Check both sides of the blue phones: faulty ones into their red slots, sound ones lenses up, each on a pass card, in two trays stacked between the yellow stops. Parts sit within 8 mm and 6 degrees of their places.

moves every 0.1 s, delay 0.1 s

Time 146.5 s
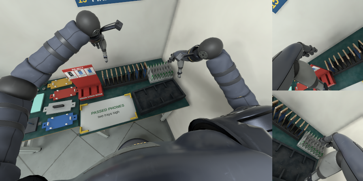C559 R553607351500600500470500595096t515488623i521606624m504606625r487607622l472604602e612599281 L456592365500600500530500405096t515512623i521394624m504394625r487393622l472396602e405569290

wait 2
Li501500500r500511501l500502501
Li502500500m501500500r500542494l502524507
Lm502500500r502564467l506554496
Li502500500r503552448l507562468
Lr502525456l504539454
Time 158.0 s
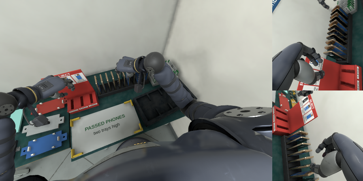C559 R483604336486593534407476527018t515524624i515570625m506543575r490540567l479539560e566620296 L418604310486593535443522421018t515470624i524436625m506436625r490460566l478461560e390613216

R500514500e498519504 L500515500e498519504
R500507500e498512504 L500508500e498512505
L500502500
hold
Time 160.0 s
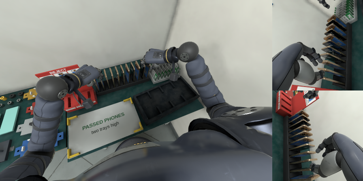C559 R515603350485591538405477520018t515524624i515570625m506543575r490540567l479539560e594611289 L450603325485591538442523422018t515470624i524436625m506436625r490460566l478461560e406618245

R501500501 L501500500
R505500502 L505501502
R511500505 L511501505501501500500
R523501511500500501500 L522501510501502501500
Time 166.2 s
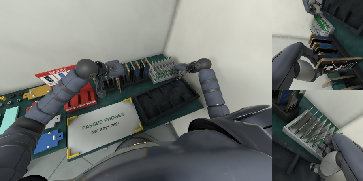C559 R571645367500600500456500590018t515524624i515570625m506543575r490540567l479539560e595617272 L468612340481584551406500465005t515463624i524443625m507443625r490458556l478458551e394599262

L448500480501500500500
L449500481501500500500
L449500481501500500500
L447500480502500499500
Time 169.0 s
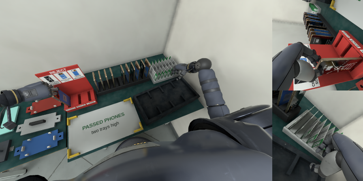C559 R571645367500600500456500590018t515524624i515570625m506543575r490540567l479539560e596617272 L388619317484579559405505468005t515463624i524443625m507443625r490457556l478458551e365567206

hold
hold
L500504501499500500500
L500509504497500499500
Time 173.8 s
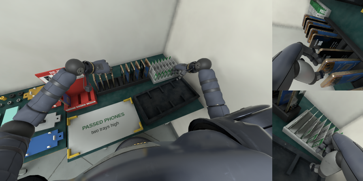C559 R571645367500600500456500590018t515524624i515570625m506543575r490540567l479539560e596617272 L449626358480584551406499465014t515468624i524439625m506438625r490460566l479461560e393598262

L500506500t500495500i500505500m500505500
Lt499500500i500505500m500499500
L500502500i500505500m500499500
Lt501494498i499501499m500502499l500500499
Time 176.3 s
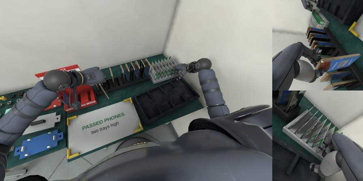C559 R571645367500600500456500590018t515524624i515570625m506543575r490540567l479539560e596617272 L444612330480582553407501464005t515464624i524443625m507444625r490457556l478458551e376592240

L447500481503500499500
L448500482503500499500
L451500486502500499500
L456501493
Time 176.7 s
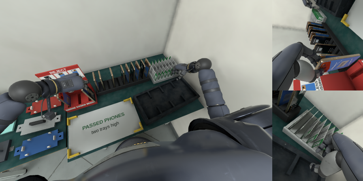C559 R571645367500600500456500590018t515524624i515570625m506543575r490540567l479539560e596617272 L422612322481581556407503464005t515464624i524443625m507444625r490457556l478458551e367578219

L461502500501500499500
L469503505
L476502507501500500500
L485501505
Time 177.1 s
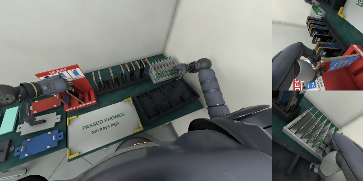C559 R571645367500600500456500590018t515524624i515570625m506543575r490540567l479539560e596617272 L407613322483580557407505465005t515464624i524443625m507444625r490457556l478458551e365572214

L492500502
L497500501
hold
hold
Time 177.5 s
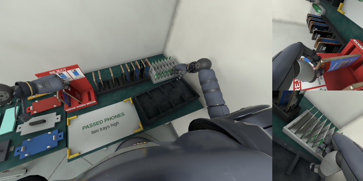C559 R571645367500600500456500590018t515524624i515570625m506543575r490540567l479539560e596617272 L403613323482580558407505465005t515464624i524443625m507444625r490457556l478458551e365572214

L499501499500499502500
L498501498501499504500
L498502498501499505500
L498502498501499504500
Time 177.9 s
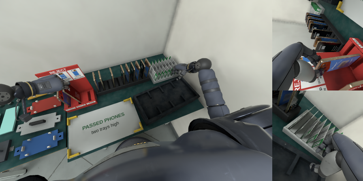C559 R571645367500600500456500590018t515524624i515570625m506543575r490540567l479539560e596617272 L402613323479578558407502464005t515464624i524443625m507444625r490457556l478458551e365572213

hold
hold
L500500499500500501500
hold
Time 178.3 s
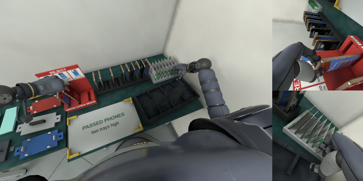C559 R571645367500600500456500590018t515524624i515570625m506543575r490540567l479539560e596617272 L402614322476578559407500463005t515464624i524443625m507444625r490457556l478458551e365572213

hold
L499505500
L498511501
L499513501
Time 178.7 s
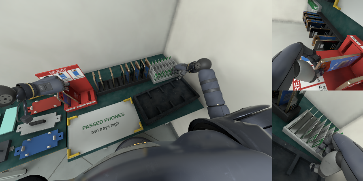C559 R571645367500600500456500590018t515524624i515570625m506543575r490540567l479539560e596617272 L402615322476577558407499463005t515464624i524443625m507444625r490457556l478458551e365572213

L500512501499500499500
L500507501
hold
hold
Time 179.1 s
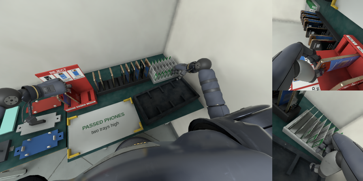C559 R571645367500600500456500590018t515524624i515570625m506543575r490540567l479539560e596617272 L401619323476578558407499463005t515464624i524443625m507444625r490457556l478458551e366574213

hold
hold
L501505502499500501500
L502510505497500502500
L504515507496500502500
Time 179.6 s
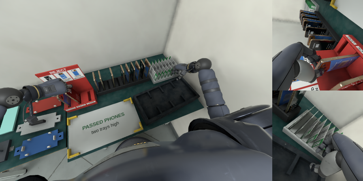C559 R571645367500600500456500590018t515524624i515570625m506543575r490540567l479539560e596617272 L402622324475579556407497463005t515464624i524443625m507444625r490457556l478458551e366576215

L503516507495500502500
L502514504i499506498m499506497
L501509501t501490497i499504499m499505498
L500504499t500497499i500501499m500502499
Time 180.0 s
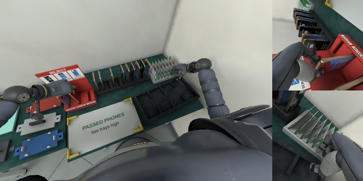C559 R571645367500600500456500590018t515524624i515570625m506543575r490540567l479539560e596617272 L403627326474581552407494463005t515464624i524443625m506444625r490457556l478458551e368580219

Lt500501500i500499500m501499500
Lt500502500i500498500m501498500
Lt500503500i500497500m500496500
Lt501504500i500496500m500495500
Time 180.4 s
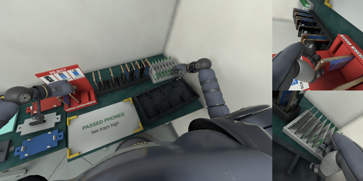C559 R571645367500600500456500590018t515524624i515570625m506543575r490540567l479539560e596617272 L402628325474581553407494463010t514467625i524441625m507442625r490457556l478458551e368580219

Lt501505500i500495500m500494500r500502504l501502503
Lt501503500m500496500l500501503
Lt500501500r500502507l500501504
L500499500r500500504l500501502
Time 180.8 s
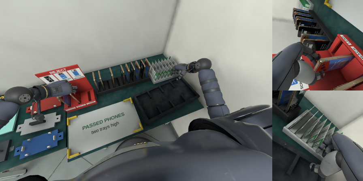C559 R571645367500600500456500590018t515524624i515570625m506543575r490540567l479539560e596617272 L402628325474581553407494463019t515471625i524436625m507436625r490459560l478459554e368580219

L501497500r500500502l501502504
L501493498r500500502
L504485496r500500502l501501503
L509479496t500498500r500501503l501500502
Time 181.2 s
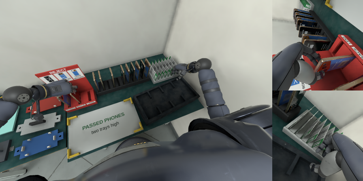C559 R571645367500600500456500590018t515524624i515570625m506543575r490540567l479539560e596617272 L403625325474581552407494463019t515471625i524436625m507436625r490459564l478461558e367579218

L520479499t500499500i500501500m500501500r500500502
L533484504
L548492509499500499500r500500501
L557497514
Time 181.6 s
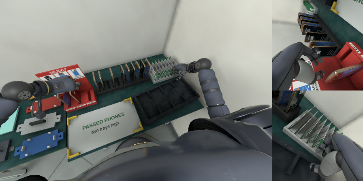C559 R571645367500600500456500590018t515524624i515570625m506543575r490540567l479539560e596617272 L417618326474581552407494463017t515470625i524437625m507437625r490459566l479461559e369583225

L561500516
L561501516500500499500
L557500518
L552500521500501499500
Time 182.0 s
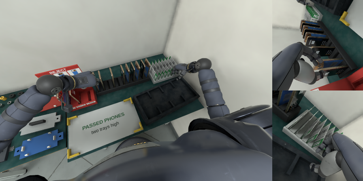C559 R571645367500600500456500590018t515524624i515570625m506543575r490540567l479539560e596617272 L442618333475582552407495463017t515470625i524437625m507437625r490460566l479461559e380595244

L548501525
L545501527500500499500
L543500528500500499500
L542501528
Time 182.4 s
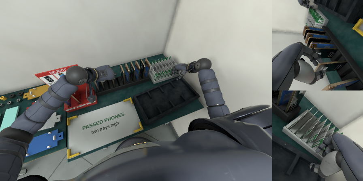C559 R571645367500600500456500590018t515524624i515570625m506543575r490540567l479539560e596617272 L462618345476583551407496464017t515470625i524437625m507437625r490460566l479461559e395601262

L541501528500501499500
L541500528500501498500
L541500529
L542500529500500499500
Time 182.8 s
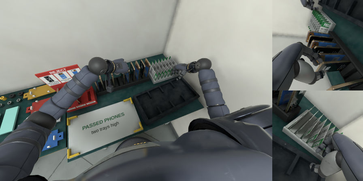C559 R571645367500600500456500590018t515524624i515570625m506543575r490540567l479539560e596617272 L480619357478583551407497464017t515470625i524437625m507437625r490460566l479461559e411600276

L542501528500500499500
L541501528
L541500528500500499500e539485522
L541501527e534475524
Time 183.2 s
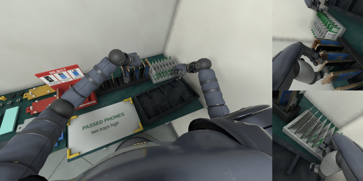C559 R571645367500600500456500590018t515524624i515570625m506543575r490540567l479539560e596617272 L498619370479584550407497464017t515470625i524437625m507437625r490460566l479461559e429596286

L537501525e528469523
L530500522e524470519
L520500515e517479511
L510500508500500498500e509488506
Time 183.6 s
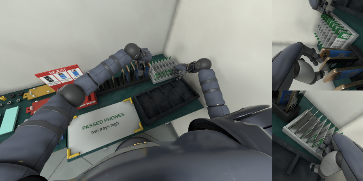C559 R571645367500600500456500590018t515524624i515570625m506543575r490540567l479539560e595617272 L511620379478584550407497464017t515470625i524437625m507437625r490460566l479461559e440584294

L503500503e502495502
L500499501
hold
L500500500
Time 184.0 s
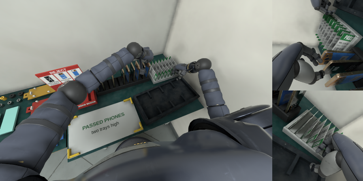C559 R571645367500600500456500590018t515524624i515570625m506543575r490540567l479539560e596617272 L512620380480584550407499464017t515470625i524437625m507437625r490460566l479461559e441582295

L500501500
L498504502
L497508504501501500500e498497501
L497514504e497495502
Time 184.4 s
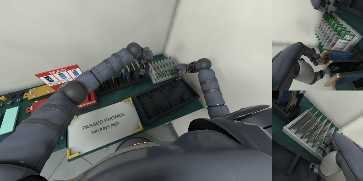C559 R571645367500600500456500590018t515524624i515570625m506543575r490540567l479539560e596617272 L512622381480584551406499465017t515470625i524437625m507437625r490460566l479461559e440582295

L497518504t500495500i500504500m500504500e498496502
L498516502m500505500e499498501
L499510500t500495500i500505500m500505500e499498501
L499506499t500495500i500505500m500504500
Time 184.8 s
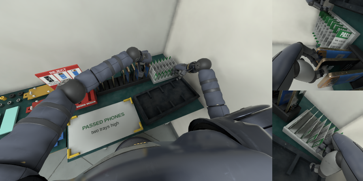C559 R571645367500600500456500590018t515524624i515570625m506543575r490540567l479539560e596617272 L511627382480584551406499465009t515466625i524441625m507442625r490460566l479461559e440581296

Lt500499500i500505500m500499501
Li500505500m500499500
Lt501494498i499502499m500502499
L500502500t502488496i499503498m499505498r500500497l500499498
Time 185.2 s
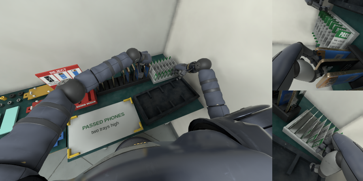C559 R571645367500600500456500590018t515524624i515570625m506543575r490540567l479539560e596617272 L511628382480584551406500465007t514466625i524444626m507443625r490460566l479461559e439581296

Lt503484495i498504498m499506498l501500497
Li499506498r500500497
Lt502487496r500500497l501500497
L500501500m500506497r500500497
L500498500l500500498
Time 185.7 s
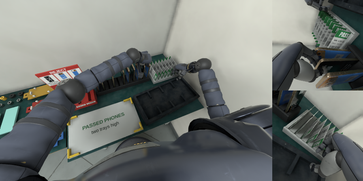C559 R571645367500600500456500590018t515524624i515570625m506543575r490540567l479539560e596617272 L511628382480584551406499465005t514463624i524443626m506443625r490460562l479461556e440581296

L500494500r500500497l500500498e498492503
L501485501e496482506
L502476500t502487496r500499497l500499498e495475508
L503471497e495474508
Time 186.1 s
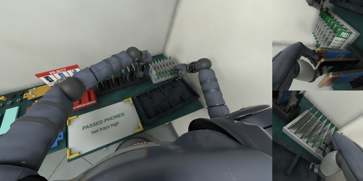C559 R571645367500600500456500590018t515524624i515570625m506543575r490540567l479539560e596617272 L511624382480584551406499465005t514464624i524443626m506443625r490460559l479461553e438574298

L504470492e493480505
L508477482r500499498l500499499e491488502
L511485471
L512493461
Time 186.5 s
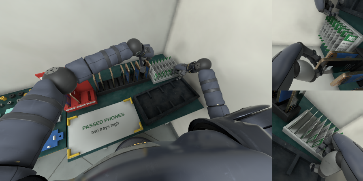C559 R571645367500600500456500590018t515524624i515570625m506543575r490540567l479539560e596617272 L514613376480584551406499465005t515464624i524443626m506443625r490459557l478459552e434569299

L510497457i498507497r499498499l500499499
L496499459
L481499465500500500500
L463500473501500500500
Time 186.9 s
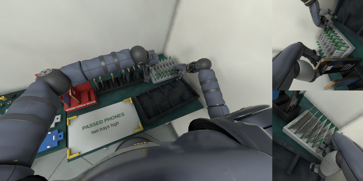C559 R570645367500600500456500590018t515524624i515570625m506543575r490540567l479539560e595617272 L515612359480583551406499465005t515464624i524443625m506443625r490457556l478458551e425571297

L452500477501500499500e449501483
L446500479501500499500e448505477
L445500480e448507471
L446500481501500500500e451503469
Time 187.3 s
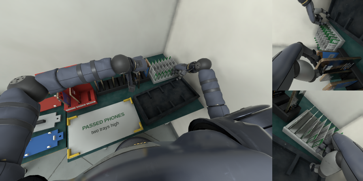C559 R571645367500600500456500590018t515524624i515570625m506543575r490540567l479539560e596617272 L495612349482583553406501465005t515464624i524443625m506443625r489457556l478458551e404574287

L449500482e453499467
L448500481501500500500e456495464
L446500481501500500500e456492459
L445500480501500500500e458491454
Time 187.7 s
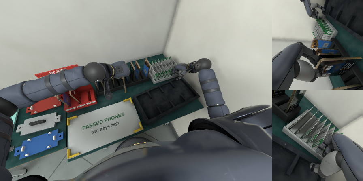C559 R571645367500600500456500590018t515524624i515570625m506543575r490540567l479539560e596617272 L473612341482582555406502465005t515464624i524443625m506443625r489457556l478458551e384572271

L446500479502499499500e461488450
L446500479e465484448
L446500480501500500500e470484446
L447500482501500500500e476483447
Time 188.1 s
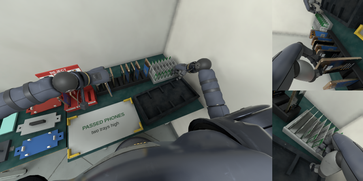C559 R571645367500600500456500590018t515524624i515570625m506543575r490540567l479539560e596617272 L449612332482580557406504465005t515464624i524443625m506443625r489457556l478458551e369566249

L450500485501500500500
L455500492
L460502498500500500500
L467502504
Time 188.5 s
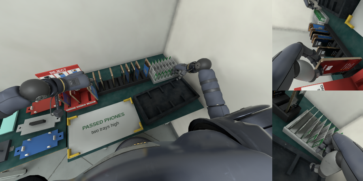C559 R571645367500600500456500590018t515524624i515570625m506543575r490540567l479539560e596617272 L429612327483580558406505465005t515464624i524443625m506443625r489457556l478458551e363560232

L475502506
L484501506
L491501503
L496500501
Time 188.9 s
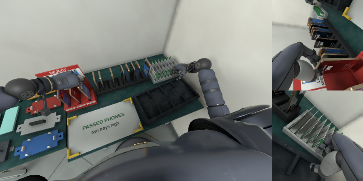C559 R571645367500600500456500590018t515524624i515570625m506543575r490540567l479539560e596617272 L419613329483580558406505465005t515464624i524443625m506443625r489457556l478458551e363558229

hold
hold
L500502499501501500500
L499505499502502501500
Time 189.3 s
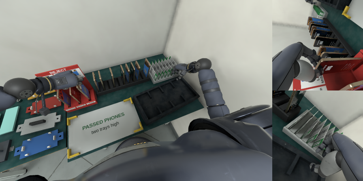C559 R571645367500600500456500590018t515524624i515570625m506543575r490540567l479539560e596617272 L419613329483580558406505465005t515464624i524443625m506443625r489457556l478458551e363558228

L498510500
L499513501500500500500
L500512501499500499500
L500509501
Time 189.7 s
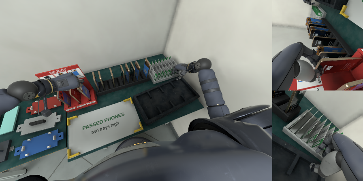C559 R571645367500600500456500590018t515524624i515570625m506543575r490540567l479539560e596617272 L418618329483579559406505467005t515464624i524443625m506443625r489457556l478458551e363560229

hold
hold
hold
hold
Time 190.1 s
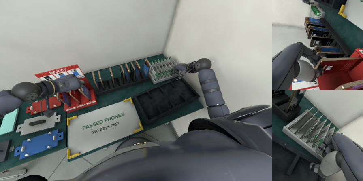C559 R571645367500600500456500590018t515524624i515570625m506543575r490540567l479539560e596617272 L418619329484579559406505467005t515464624i524443625m506443625r489457556l478458551e363560229

L500505502498500500500
L500510504497500500500t501488496
L500515506496500500500
L501517506496500500500
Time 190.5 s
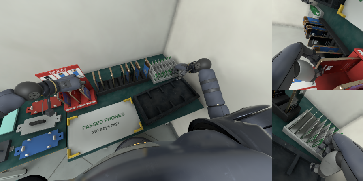C559 R571645367500600500456500590018t515524624i515570625m506543575r490540567l479539560e596617272 L418623331484581556406504467005t514464624i524443625m506443625r489457556l478458551e364561233

L500514503
L500510501t501491497i499505498m500504498
Lt500497499i500502499m500502499
Lt500501500i500499500m500499500
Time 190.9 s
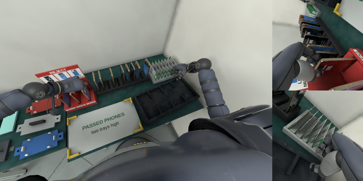C559 R571645367500600500456500590018t515524624i515570625m506543575r490540567l479539560e596617272 L418628332484583554406503467006t514464624i524443625m506443625r489457556l478458551e364563235

Lt500502500i500497500m500498500
Lt500503500i500496500m500496500
Lt500504500i500495500m500496500
Lt501505500i500495500m500495500r500502504l501502504
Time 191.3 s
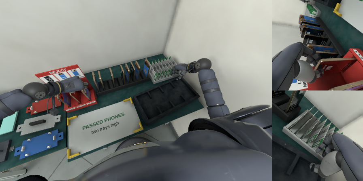C559 R571645367500600500456500590018t515524624i515570625m506543575r490540567l479539560e596617272 L418628332484583554406503467013t514467625i524439625m506440625r489457556l478458551e364563235

Ll500501503
Lt501502500r500502507l501502506
L500499500r500500504
L500496499r500500504l500500503
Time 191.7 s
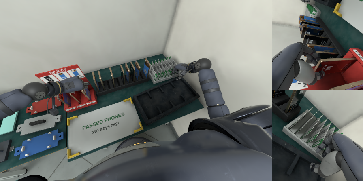C559 R571645367500600500456500590018t515524624i515570625m506543575r490540567l479539560e596617272 L418628332484583554406503467019t515471624i524436625m506436625r490459562l478461556e364563235

L501493498l500500502
L503487496r500500502e498491497
L507482493t500503500i500496500m500496500r500500502
L518483491502500497500l501500501
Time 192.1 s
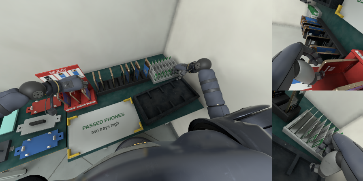C559 R571645367500600500456500590018t515524624i515570625m506543575r490540567l479539560e596617272 L420623330484582554406503466021t515471625i524435625m506435625r490459565l478461558e364560233

L531489489503500495500r500501501
L542498488504499493500l501500501
L551506488505499492500
L558511487505500491500
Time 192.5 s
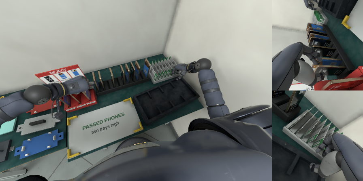C559 R571645367500600500456500590018t515524624i515570625m506543575r490540567l479539560e596617272 L437621325491580559407514466026t515474624i524432625m507432625r490460566l479461559e365567234

L561512487503500491500
L562512487501500491500
L562511487499500493500
L560511488496500495500
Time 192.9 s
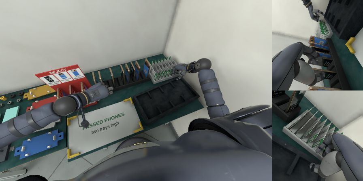C559 R571645367500600500456500590018t515524624i515570625m506543575r490540567l479539560e596617272 L464626320501580560409526466026t515474624i524432625m507432625r490460566l479461559e374588241

L559510489493500496500
L560511490490500497500
L562511489487501499500
L563511489483501500500
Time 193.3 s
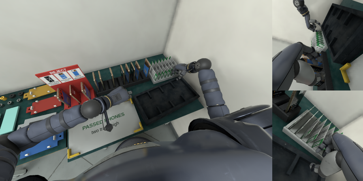C559 R571645367500600500456500590018t515524624i515570625m506543575r490540567l479539560e596617272 L490631315504588548411525463026t515474624i524432625m507432625r490460566l479461559e392603254

L563510490481500501500e556514544
L560510490480500502500
L557510491480500503500
L554513492481500502500
